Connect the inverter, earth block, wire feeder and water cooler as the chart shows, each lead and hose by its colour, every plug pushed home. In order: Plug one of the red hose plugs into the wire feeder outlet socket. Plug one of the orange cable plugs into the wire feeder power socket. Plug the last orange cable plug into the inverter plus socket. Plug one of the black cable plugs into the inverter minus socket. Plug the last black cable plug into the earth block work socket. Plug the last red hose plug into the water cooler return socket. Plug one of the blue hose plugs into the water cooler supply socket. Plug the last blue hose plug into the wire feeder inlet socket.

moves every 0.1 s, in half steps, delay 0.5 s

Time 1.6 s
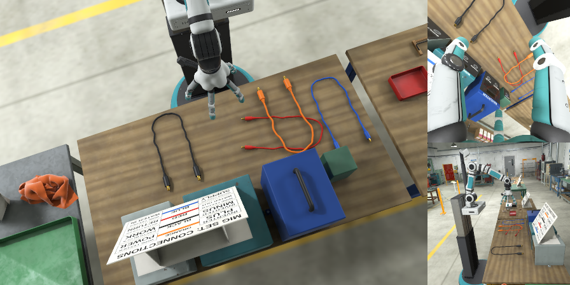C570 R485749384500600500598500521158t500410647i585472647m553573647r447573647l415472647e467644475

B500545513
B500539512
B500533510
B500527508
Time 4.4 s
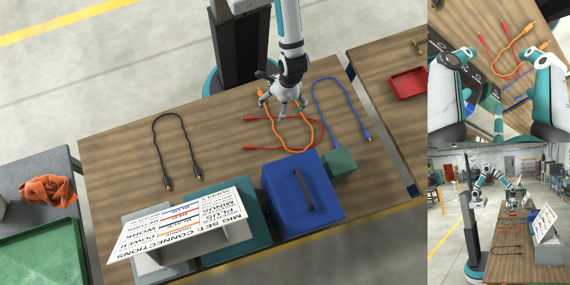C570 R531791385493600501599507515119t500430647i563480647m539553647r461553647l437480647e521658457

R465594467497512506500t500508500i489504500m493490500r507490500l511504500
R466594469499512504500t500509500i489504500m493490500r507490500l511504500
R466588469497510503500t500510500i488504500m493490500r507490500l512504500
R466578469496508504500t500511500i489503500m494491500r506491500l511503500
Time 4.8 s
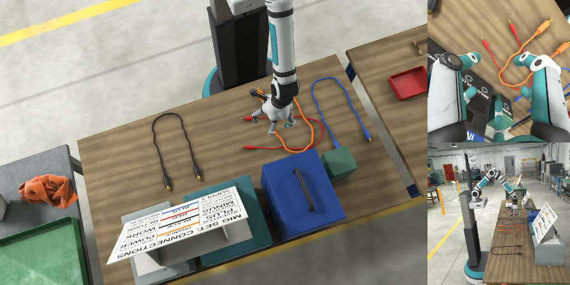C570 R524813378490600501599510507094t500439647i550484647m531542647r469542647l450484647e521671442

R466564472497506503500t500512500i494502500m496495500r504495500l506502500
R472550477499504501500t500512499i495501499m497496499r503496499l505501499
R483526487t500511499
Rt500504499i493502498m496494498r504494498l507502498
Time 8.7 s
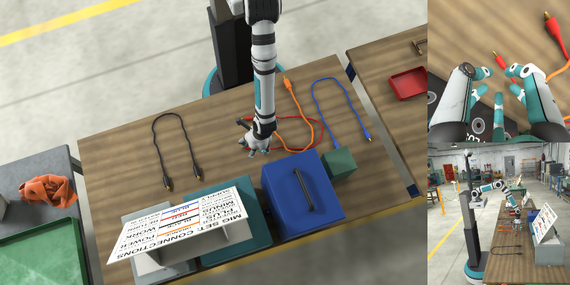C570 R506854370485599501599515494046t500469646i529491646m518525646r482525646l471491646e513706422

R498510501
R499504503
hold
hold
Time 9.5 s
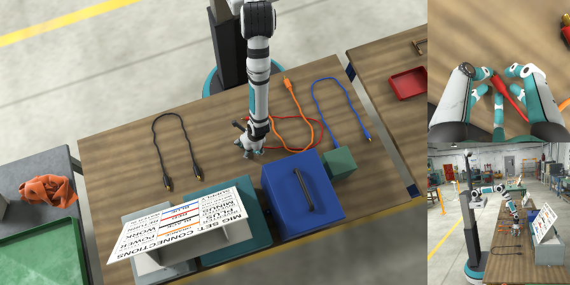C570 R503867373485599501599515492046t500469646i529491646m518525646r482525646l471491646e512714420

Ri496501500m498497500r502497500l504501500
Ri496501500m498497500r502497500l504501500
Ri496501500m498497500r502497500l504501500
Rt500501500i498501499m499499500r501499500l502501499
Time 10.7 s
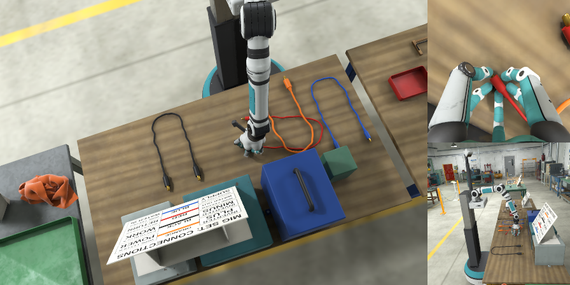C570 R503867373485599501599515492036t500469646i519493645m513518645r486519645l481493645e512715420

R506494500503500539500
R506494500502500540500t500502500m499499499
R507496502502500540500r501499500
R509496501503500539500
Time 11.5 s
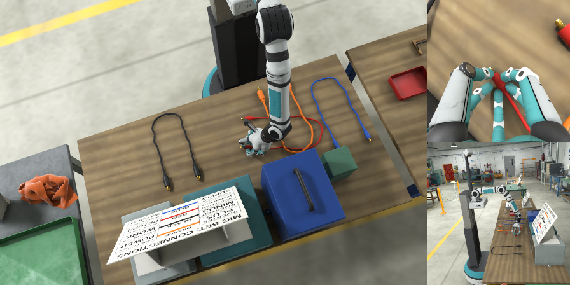C570 R504866373449586504585552493032t500472645i519494645m513517645r487517645l481494645e528724420

R498498501499498504500t500501500i499500500m499499500r501499500l501500500
R496498501
R497500503500500500500l501500500
Rt500503500i496501499m497497499r503497499l504501499
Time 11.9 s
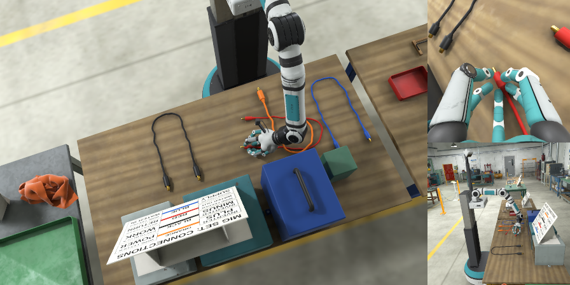C570 R505865373426567506567574494030t500472645i518494645m512517645r488516645l482494645e537738422

R498498501t500507497i490503495m493492495r507492495l510503495
R498498501t500513494i484505490m489486490r511486490l516505490
Rt500512494i485505491m490487490r511487490l515505491
Rt500507497i491503495m490490493r511490493l509504495
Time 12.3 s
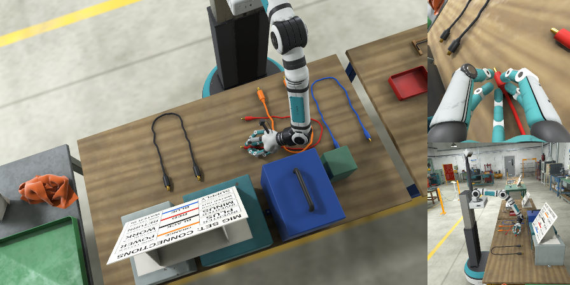C570 R505865373423564506564577495028t500473645i517494645m512516645r488516645l483494645e537739422

Rm490491493l507504496
Rt500502499r511491492
hold
hold
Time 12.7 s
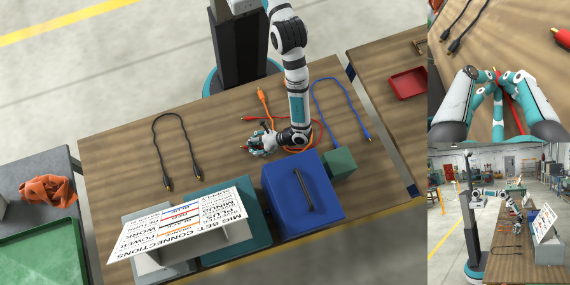C570 R505865373423564506564577494015t500483642i508496640m511510643r489509642l492496640e537739422

hold
hold
hold
hold
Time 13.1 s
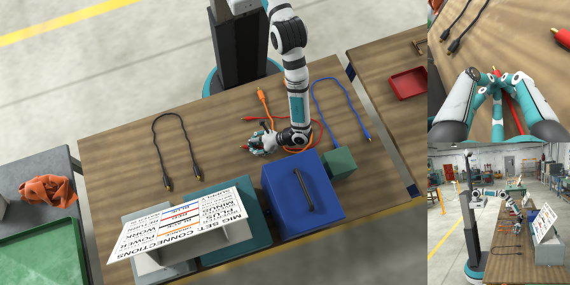C570 R505865373423564506564577494013t500485641i507496640m511509643r489509643l493497640e537739422

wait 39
R498496501
R498492501
R499486503
R499474503
R498462501
R498450501
R498442501
R498438501
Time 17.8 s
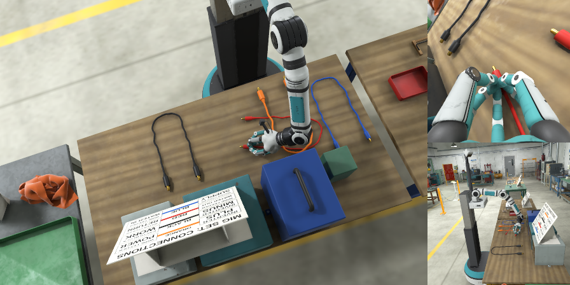C570 R505864373423564506564577495013t500485641i507496640m511509643r489509643l493497640e537738422

R499442503
R499450503
R499462503
R498478501m489492492
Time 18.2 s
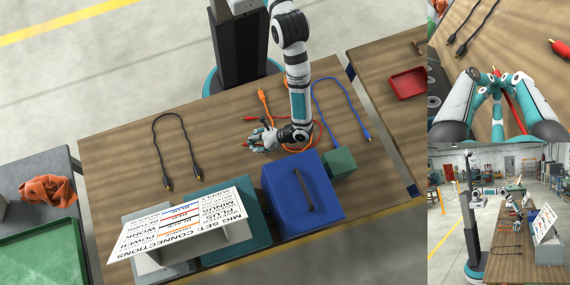C570 R505854373423564506564577494013t500485641i507496640m511509643r489509643l493497640e537727422

hold
hold
hold
hold
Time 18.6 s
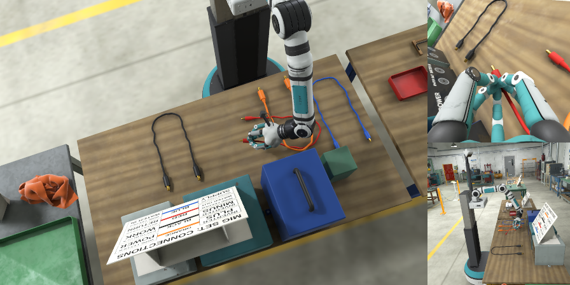C570 R505843373423564506564577494013t500485641i507497640m511509643r489509643l493497640e537717423

hold
R497498503
hold
hold
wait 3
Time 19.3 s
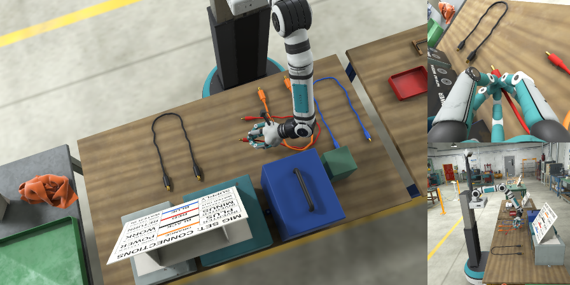C570 R505842373423564506564577494013t500485641i507497640m511509643r489509643l493497640e537717423

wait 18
R483498495507490491500
R469496490514478480500
R462494488517474477500
R462494490515474476500
R462496490513472476500
R464496488511470477500
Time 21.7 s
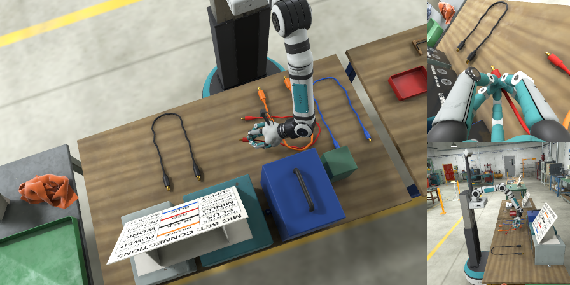C570 R504843372425566505566575498013t500485641i507497640m511509643r489509643l493497640e536716423

R462496488510470480500
R462496488510470480500
R462496488507468478500
R460496489503468480500
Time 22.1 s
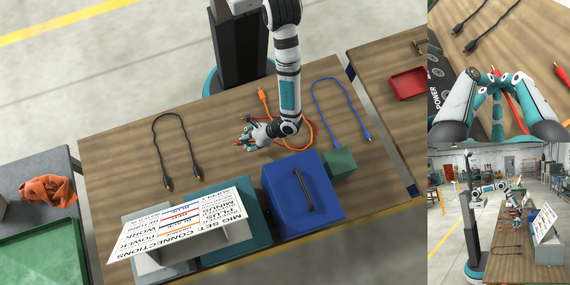C570 R497842369437577500576562521013t500485641i507497640m511509643r489509643l493497640e527707423

R460494489501468480500t500504499i492504496m491491493r510491493l508504496
R459496487500466483500
R459496487498466484500t500491505i511498507m504507505r496507505l489498507
R460498489495466485500t500494505i507499506m502504505r497504505l493499506
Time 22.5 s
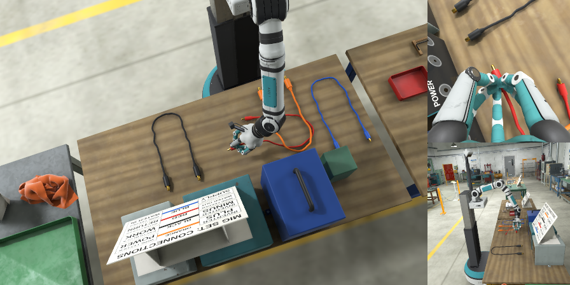C570 R489842366451587492577548543011t500485641i506497640m509508642r491508642l494497640e517700424

R460496489493464488500t500497504i505500505m501502504r499502504l495500505
R460498489492464490500t500502501i499501502m499498501r501498501l501501502
R462498488490466491500t500505500i496501501m497496500r503496500l504502501
R462498488488464491500t500505500i496502500m497496500r503495500l505502500
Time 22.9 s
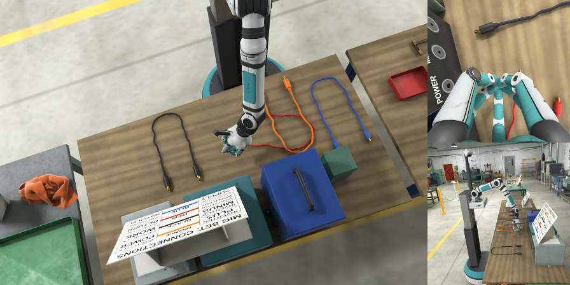C570 R481842362466592483569537562010t500484643i506496641m507509643r493509643l494496641e506696425

R461498486487464492500t500505500i495502500m497496500r503496500l505502500
R461500486485466495500t500505500i493503501m496495499r504494500l507503501
R465500485484466497500t500505500i493503501m495493501r505493501
R466500482483466500500t500506500
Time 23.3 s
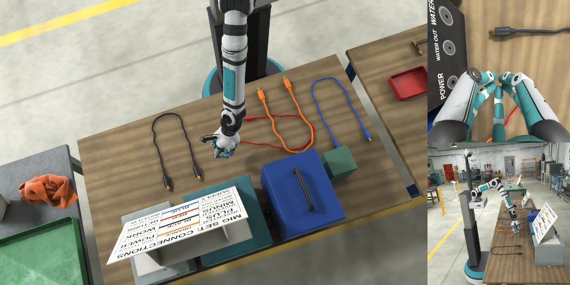C570 R473842359480593470554536576014t500481646i511496647m508511647r492511647l489496647e496695427

R469502479479468501500t500507499
R474506480477468502500t500508498
R481510477478468504500t500508498m495493497r505493497l506502498
R487510475479468506500t500511494i485505493m489485492r511485492l515505493
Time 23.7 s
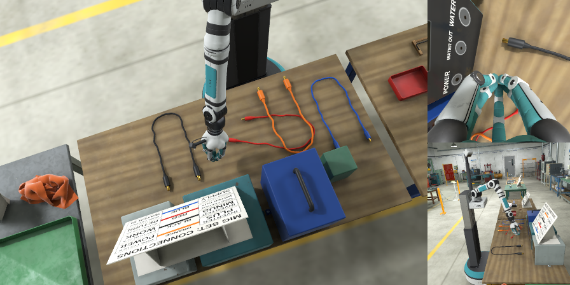C570 R465842355493590457534542584009t500486648i508497650m507510650r494509650l492497650e485697429

R496512476479468506500t500517490i476508486m483477485r516477485l524508486
R500514477479470506500t500520487i471510482m480472480r519473480l529510482
R504514477477470508500
R505514479477472508500r519474481
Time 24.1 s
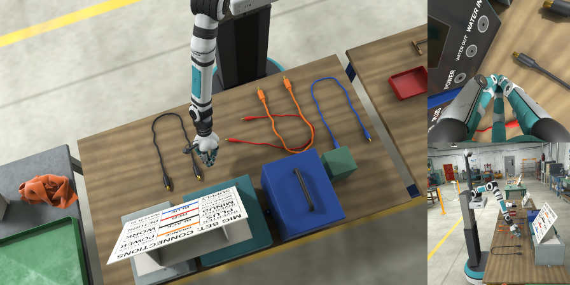C570 R460844350504582444512556582007t500488649i508497651m507509652r494509652l492497651e477703430

R508516474483480506500m482474481
R509516473491490503500
R508510482
R503502497498500501500
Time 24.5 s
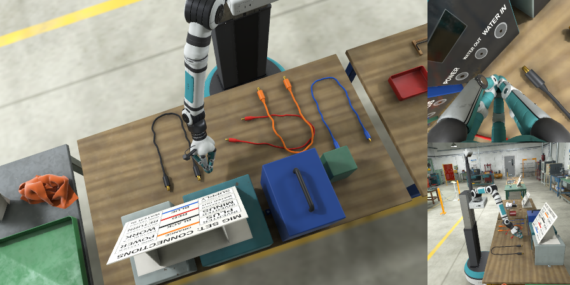C570 R460847343515573434491568573003t500489648i506497650m505507651r494507651l494498650e473712429

hold
hold
R501496502
hold
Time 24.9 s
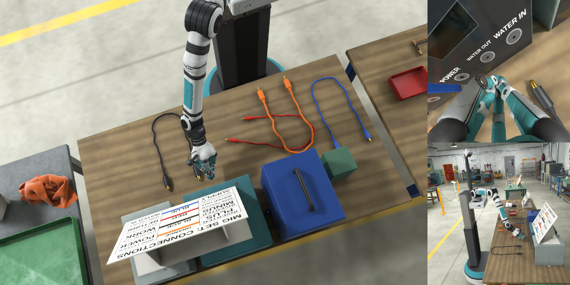C570 R461850338520568430482573566004t500489648i506497650m505507651r495508651l494498650e472719428

R503496501
R504496501
hold
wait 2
R496484523t500516490i477508486m484478484r516477484l523508486
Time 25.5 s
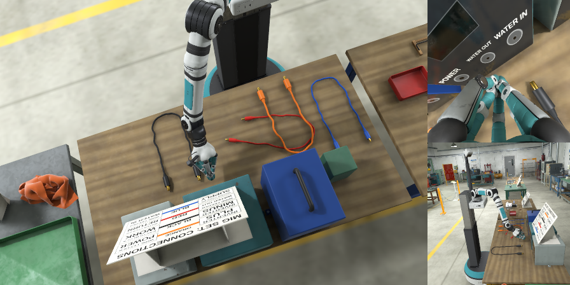C570 R461850338520568429482573565004t500489648i506497650m505507651r495508651l494498650e472719428

R490468544t500502495i495502494m495493493r505493493l505502494
R483456559t500486498i516495497m508511496r492511496l484495497
R483452566t500481499i523493498m513517497r487517497l477493498
R481450566t500484500i524494500m514518499r489516497l476494500
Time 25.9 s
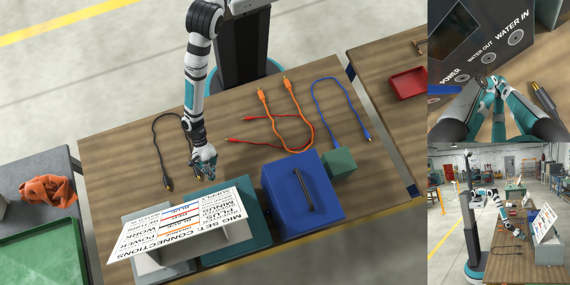C570 R462850338520568429482573565004t500489648i506497650m505507651r495508651l494498650e472719428

R484452563i516496500m509512499r492512499l484496500
R486458556i507498499r496505499l493498499
R489466546
R495480527
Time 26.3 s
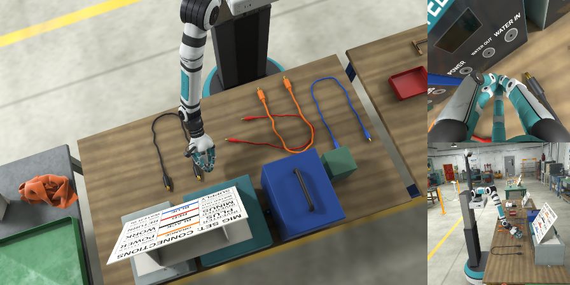C570 R458842349519568429482573565021t500478646i514495647m509513648r490513648l486495647e469708433

hold
hold
hold
R504498505501512491500
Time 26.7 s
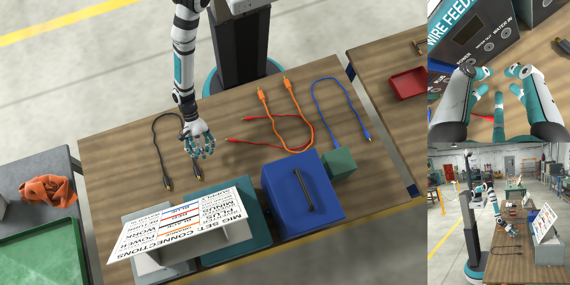C570 R455833361519568429482573565045t500469647i529491647m518525647r482524647l471491647e466697439

R506498506503526480500
R511498507506536475500
R513500508507540472500
R513500508506544470500
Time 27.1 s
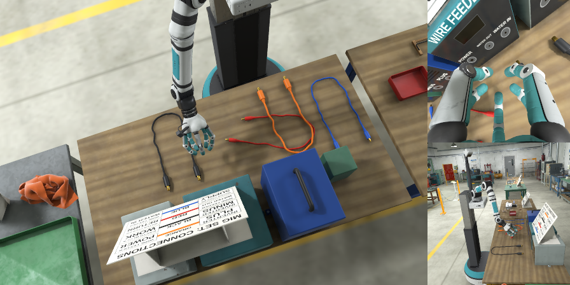C570 R455833362519568429482573565046t500469647i530490647m518525647r482525647l470490647e465696440

R513500508506548468500
R516500509505552466500
R516500509504554464500
R515500507504554464500
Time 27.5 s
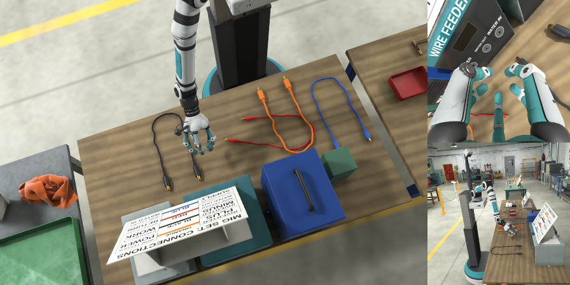C570 R456833363514568428511571569046t500469647i530490647m518525647r482525647l470490647e467695439

R514500510502554465500
R516500509503554467500
R516500509501554468500
R515500507499554467500
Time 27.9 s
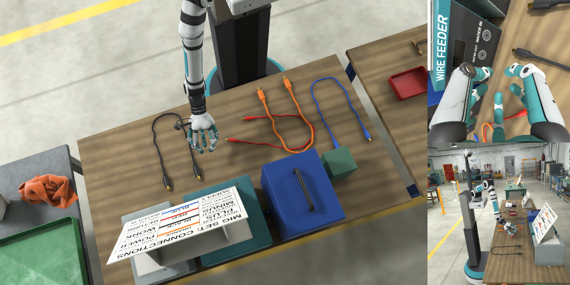C570 R459833364504569428554560559046t500469647i530490647m518525647r482525647l470490647e472693437

R516500509499554467500
R515500507497556469500
R516502509495556470500
R516502509495554468500
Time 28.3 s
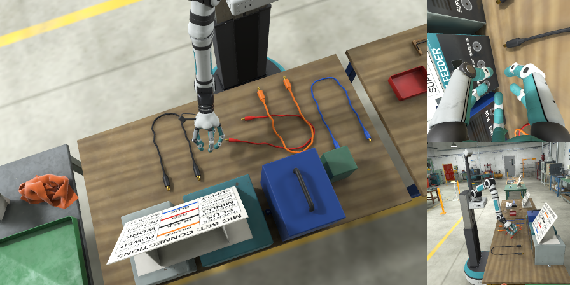C570 R462834366492571430586540531046t500469647i530490647m518525647r482525647l470490647e478691435

R515500507493554469500
R515500507492556471500
R516502509492556471500
R515502507490556472500
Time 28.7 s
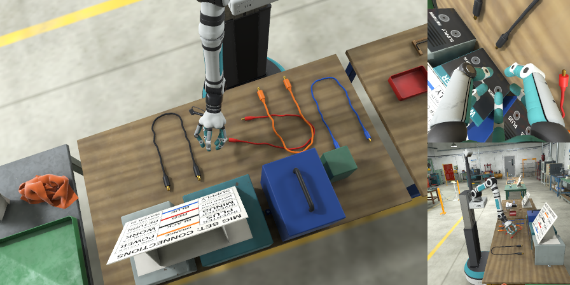C570 R465835367481573434598517491046t500469647i530490647m518525647r482525647l470490647e485690433

R513500508488556472500
R513500508488556472500
R515500507486556473500
R515500507484556474500
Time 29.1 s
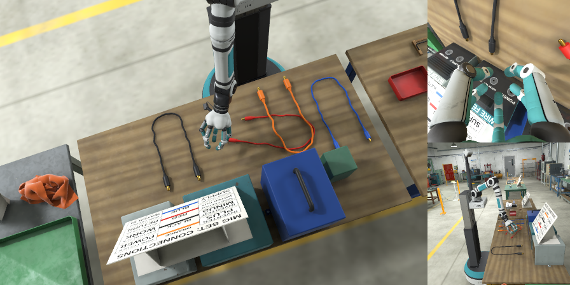C570 R468835369472575440587493451046t500469647i530490647m518525647r482525647l470490647e491690431

R513502508485556476500
R513502506485556476500
R513502506482558474500
R513502508480558475500
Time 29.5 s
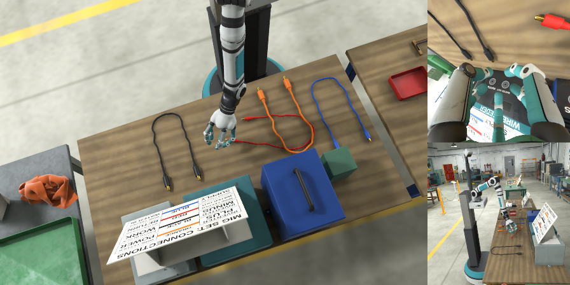C570 R470836370464576446555471422046t500469647i530490647m518525647r482525647l470490647e498689429

R512500509481556477500
R512500509481556477500
R511502507481556477500
R513502506482556479500
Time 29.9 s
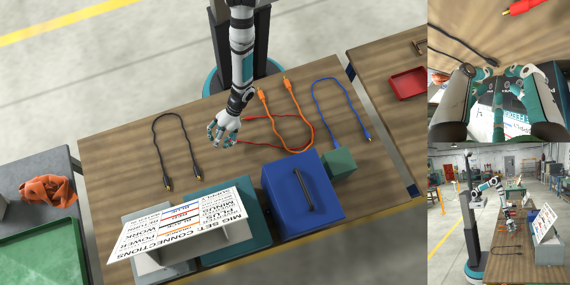C570 R473837372457578454511454412046t500469647i530490647m518525647r482525647l470490647e503690429

R513502506480556480500
R511502507480556480500
R511502507480556480500
R511500507480558480500
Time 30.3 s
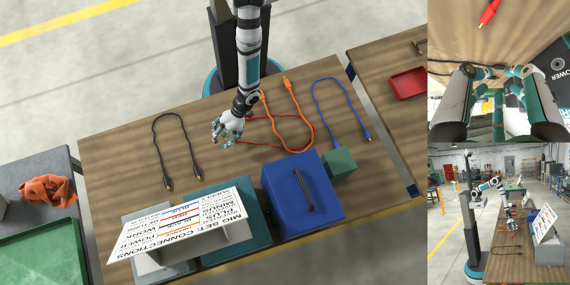C570 R476837373453580463466444424046t500469647i530490647m518525647r482525647l470490647e507690428

R509502507480558480500
R509502507479558482500
R511502507479558482500
R510502505481558481500
